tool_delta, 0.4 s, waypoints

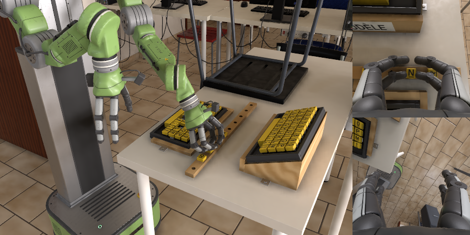R -173 443 733, 2 100 1, -11 1 -99, 126, tips 18 -74 147, 18 74 147, -18 74 147, -18 -74 147. L 97 619 848, 46 84 -30, -55 0 -83, 8, tips 18 13 131, 18 -11 130, -18 -16 131, -18 17 130. Base. Camera 653, -2 51 86, 100 4 0

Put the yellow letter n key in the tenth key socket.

R500500500 L504499495500500500492t500494496i500511493m500514492r500486493 B500500500
